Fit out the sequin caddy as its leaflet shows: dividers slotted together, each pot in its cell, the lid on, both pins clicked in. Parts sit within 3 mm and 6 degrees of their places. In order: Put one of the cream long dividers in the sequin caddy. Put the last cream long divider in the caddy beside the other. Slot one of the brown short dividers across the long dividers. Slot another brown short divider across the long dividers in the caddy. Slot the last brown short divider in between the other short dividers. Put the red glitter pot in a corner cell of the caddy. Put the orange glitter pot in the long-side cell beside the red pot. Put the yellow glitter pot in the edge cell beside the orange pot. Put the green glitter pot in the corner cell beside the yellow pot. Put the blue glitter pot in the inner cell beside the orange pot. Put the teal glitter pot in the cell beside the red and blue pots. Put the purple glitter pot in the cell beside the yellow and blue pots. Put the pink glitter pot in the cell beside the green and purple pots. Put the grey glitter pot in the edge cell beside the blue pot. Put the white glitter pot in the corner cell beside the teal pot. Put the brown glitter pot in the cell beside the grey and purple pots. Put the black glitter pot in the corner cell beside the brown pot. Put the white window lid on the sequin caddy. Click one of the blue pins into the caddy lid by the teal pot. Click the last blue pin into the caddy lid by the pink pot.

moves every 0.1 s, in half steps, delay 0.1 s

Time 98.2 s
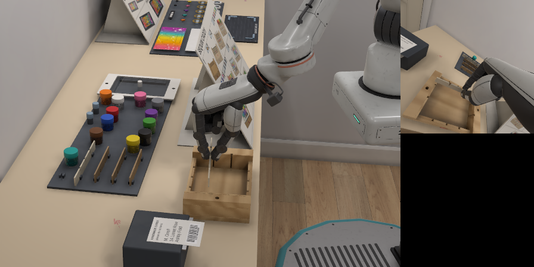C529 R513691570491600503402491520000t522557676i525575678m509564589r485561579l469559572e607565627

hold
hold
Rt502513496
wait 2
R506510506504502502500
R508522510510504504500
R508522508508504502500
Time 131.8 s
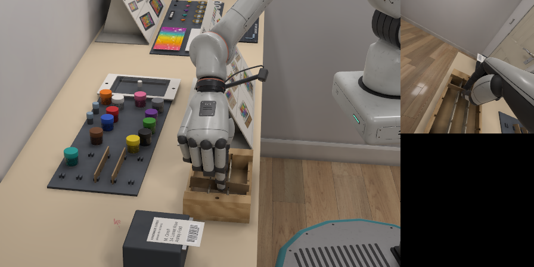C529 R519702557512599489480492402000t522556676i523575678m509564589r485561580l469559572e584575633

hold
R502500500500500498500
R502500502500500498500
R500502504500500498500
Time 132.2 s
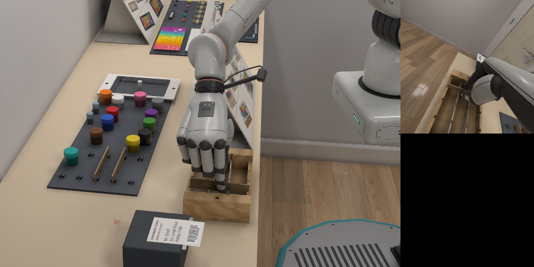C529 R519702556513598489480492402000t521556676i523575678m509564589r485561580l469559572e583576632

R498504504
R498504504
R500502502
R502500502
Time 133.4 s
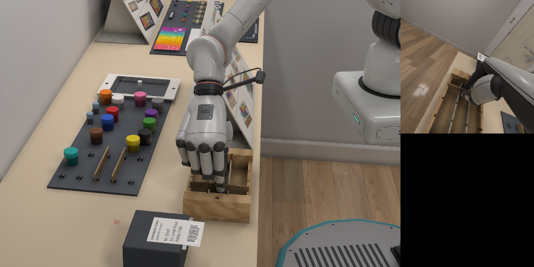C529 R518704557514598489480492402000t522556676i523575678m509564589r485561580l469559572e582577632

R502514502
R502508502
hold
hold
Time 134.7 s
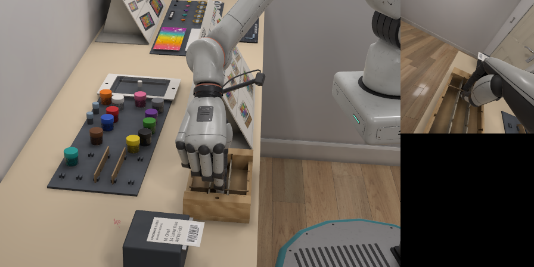C529 R518704557514598489480492402000t522552677i523578679m509564589r485561580l469559572e581577632

R476448491500512500500t500498500i500504500m500498511r500499507l501498508
R457456482502520502500i500501500m500500506r500499503l501498506
R441468476504528502500m499502505r500500503l500500504
R431472471504534504500m500500503l500500502
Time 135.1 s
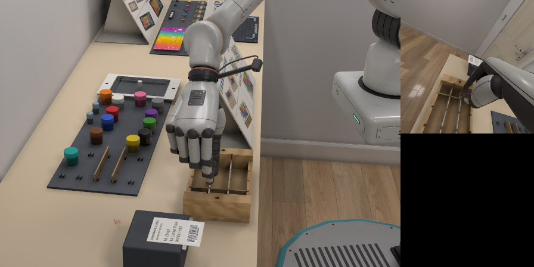C529 R511694554512599488469493405003t521549677i523583678m509562600r485558587l469556581e585574633

R427476469504536504500m500500503r500500503l501500503
R427474467504536504500m500500502r500500503l501500502
R425474469504536506500m500500502l501500502
R429476475504536506500m500499502r500499502
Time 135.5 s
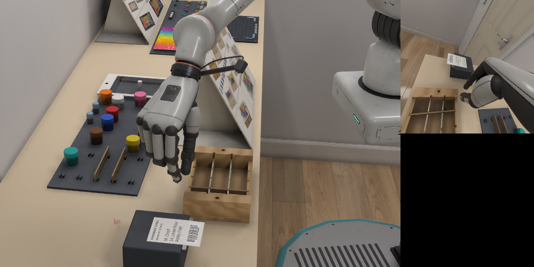C529 R495689547509599490445496416003t521549677i523583678m509563603r486558592l469556584e583577629

R440484492504536504500
R450492512504536504500r500499501
R461500534504536506500
R470506549504536504500
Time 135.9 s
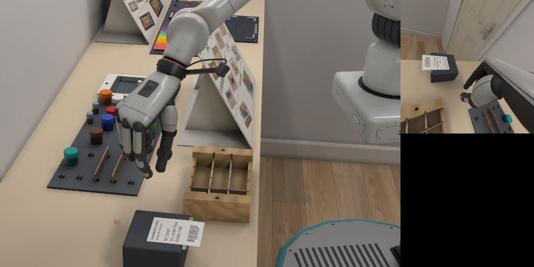C529 R481687546506599491425499434002t521549677i523583678m509562605r486557593l470556584e581581626

R476510557506536504500
R474512559506536502500
R474512559506536502500
R472512561508536500500
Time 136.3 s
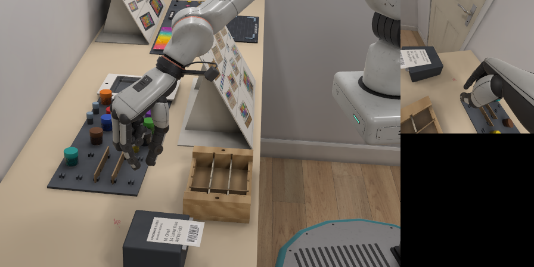C529 R475689558503600493410500457002t521549677i523583678m509562605r486557593l470556584e582579627

R474512559508536500500
R474512559508536500500
R474512559508534498500
R474510559506536498500
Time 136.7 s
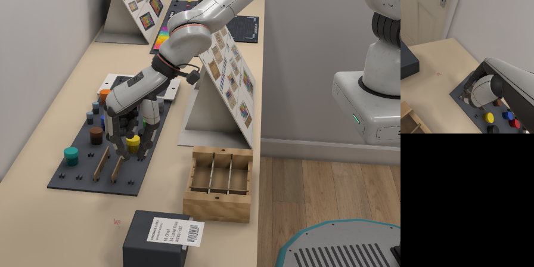C529 R469692570503600496402502482002t521549677i523583678m509562605r486557593l470556584e581580628

R472512561506536498500
R474512561508536498500
R476514557508532498500
R480512547506528498500
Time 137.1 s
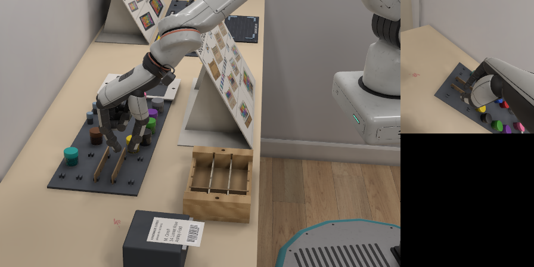C529 R463694583505600498401505509002t521549677i523583678m509562605r486557593l470556584e577582628

R487510533504520500500
R495506518502510500500
R498504510502504500500
R500502508502502500500
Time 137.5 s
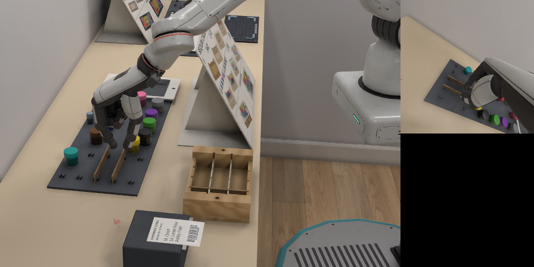C529 R460696588505600499402506521002t521549677i523583678m509562605r486557593l470556584e575585628

R502500504
hold
hold
hold
hold
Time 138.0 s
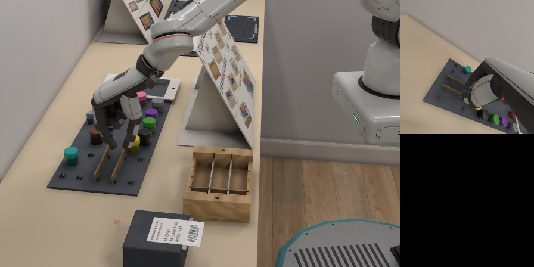C529 R460697589505600500403505522002t521549677i523583678m509562605r486557593l470556584e574586628

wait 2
R502510502500500506500
R502526502503500514500
R504540502503500520500
R506546500503500520500
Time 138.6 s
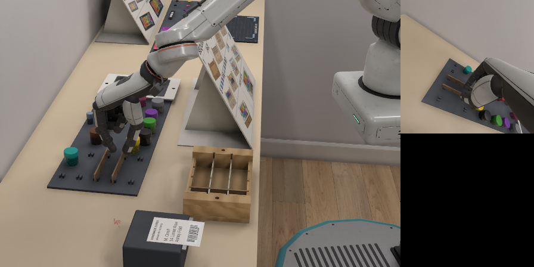C529 R460701589499600501402499522002t521549677i523583678m509562605r486557593l470556584e574586627

R506540498501500514500
R504528498
R502512502
hold
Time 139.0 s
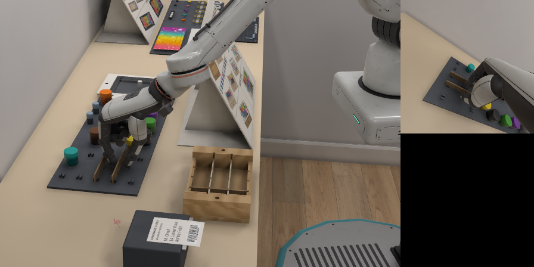C529 R460709589491600502403491522002t521549677i523583678m509562605r486557593l470556584e574587625

hold
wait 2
Rt500505500i500495500
R500500502
Rt500505500i501494500
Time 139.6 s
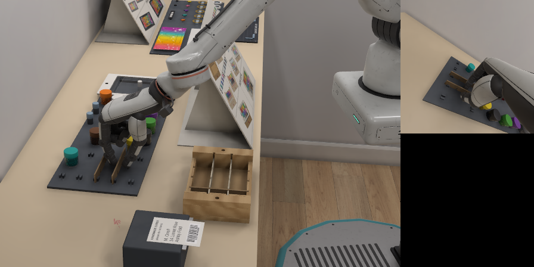C529 R460709589491600502403491522000t521551677i523581679m509562605r486557593l470556584e574587625

R502498502t500505500i501494500
Rt500505500i501495500
Rt500501499i500498499
Rt500506498i501493497m500500499r500500499l500500499
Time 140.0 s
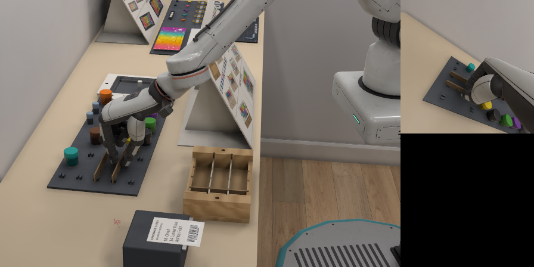C529 R460709589491600502403491522000t522555677i523577679m509562605r486557593l470556584e574588625

R502496502t501511496i502488495m500500495r500500496l501500496
R502486502t502515495i503484494r500500496
R502474502t501515495m500500495r500500496l501501496
R508462500500506500500m500500496r500501496l501501496
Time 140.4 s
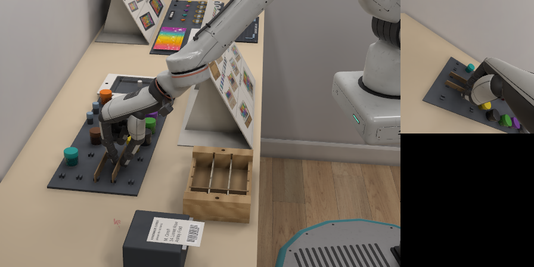C529 R460707589491600502403491522000t522556676i524575678m509562600r486557590l470556581e574587625

R518458499500512500500m500500496r500501496
R532464495500522500500m500500496r500501496l500501497
R544476492502530500500m500500496r500501496l500501497
R552486490502536498500m500500496r500501496l500501497
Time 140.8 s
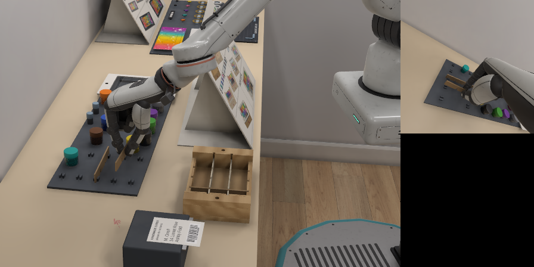C529 R464700588491600502406490534000t522556676i524575678m509562595r486558584l470558576e578583625

R554488490500538498500m500500496r500501497l500501497
R554488492500538498500
R554488492502538498500m500501497r499502498l500501498
R554488492502538498500
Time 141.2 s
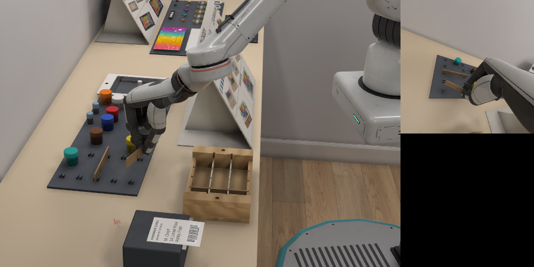C529 R476697586491600504419490558000t522556676i524575678m509562591r486559581l469559573e582582620

R554490490502538498500
R554490490502538498500
R554490492502538496500
R554488492500538496500
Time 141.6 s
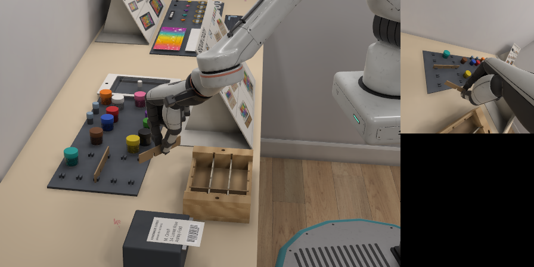C529 R487694583493599507439490579000t522556676i524575678m509563589r485560580l469560572e585583616

R554488492500540498500
R554490492502538498500
R552490492502538498500
R554488492500538496500
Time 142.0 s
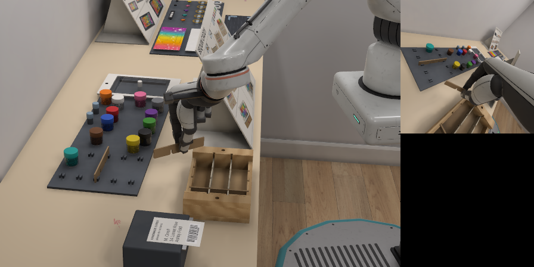C529 R498692582496600509464490593000t522556676i524575678m509563589r485560580l469560572e586585612

R554488492500538496500
R554488492500538498500
R552490492500538498500
R554490492500540498500
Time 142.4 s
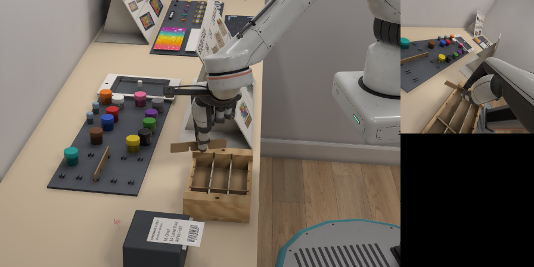C529 R510689579498600509491491599000t522556676i524575678m509563589r485560580l469560572e586588609

R552492492500538498500t502514495i502486495m500501500r500501499
R544504494500530496500
R532520497500524496500
R518538501500514498500
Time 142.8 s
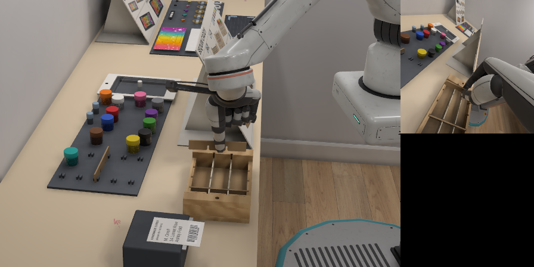C529 R519689577501600509516491598000t522557676i524575678m509564589r486561579l469560572e586589607

R508544502500506498500
R504532502
R502516502
R502506502
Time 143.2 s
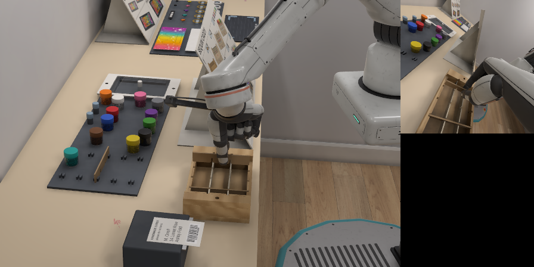C529 R521697577503599510521490597000t522557676i524575678m509564589r486561579l469560572e584593605

R502504504
hold
hold
hold
hold
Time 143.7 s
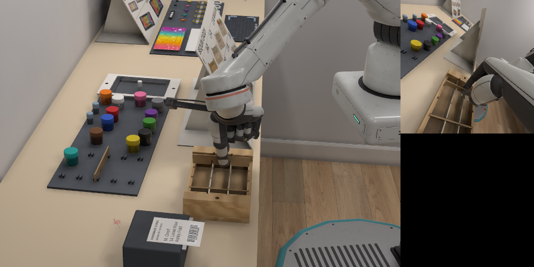C529 R521698577503600509521490597000t522557676i524575678m509564589r486561579l469560572e583594605

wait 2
R502500502500498498500
R500504502498498494500
R500506504498498492500
R500504504498496492500
R502504502
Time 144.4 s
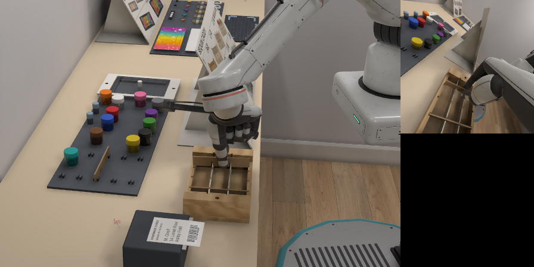C529 R521699577506599509519490598000t522557676i524575678m509564589r486561579l469560572e582595605

R502504502500502498500
R502504502500508500500
R500500502500512498500
R500500502500510498500
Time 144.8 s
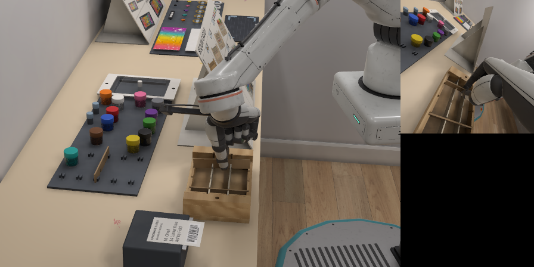C529 R521700577509599508520490597000t522557676i524575678m509564589r486561579l469560572e581596605

R500500504498506498500
R500502504498498500500
R500502504500492504500
R502502502500492508500
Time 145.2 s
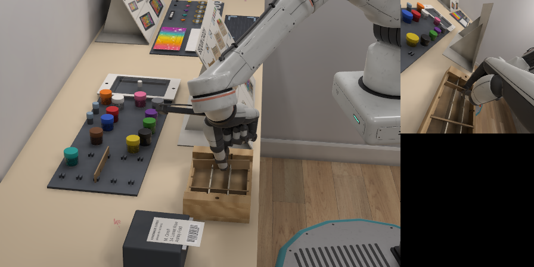C529 R521701577510599507524491597000t522557676i524575678m509564589r486561579l469560572e580597605

R504502502500494510500
hold
R502500500500500504500
R500498498
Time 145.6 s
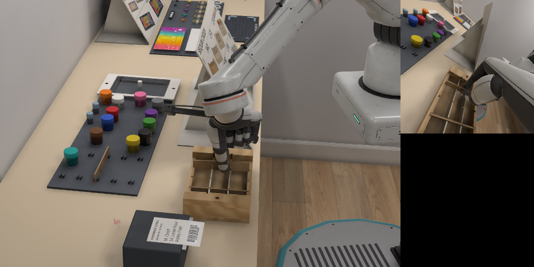C529 R521702578505600508520491598000t522557676i524575678m509564589r486561579l469560572e582595605

R500498498
R500500500500500502500
R502500500
R504502502500500502500
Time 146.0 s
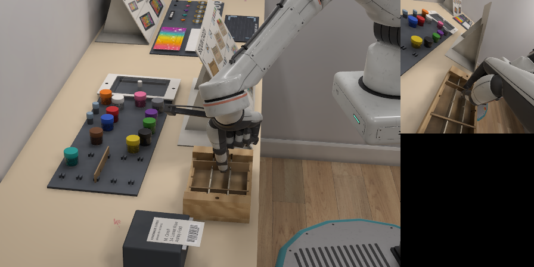C529 R521702577503600508521491597000t521557676i524576678m509564589r486561579l469560572e582595605

R506502502500500502500
R504502502t503513495
R502502502
R500502502
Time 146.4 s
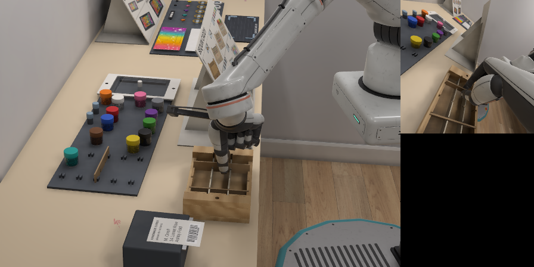C529 R522703577502600509521491597000t522557676i524576678m509564589r486561579l469560572e583595604

R500502502
hold
hold
hold
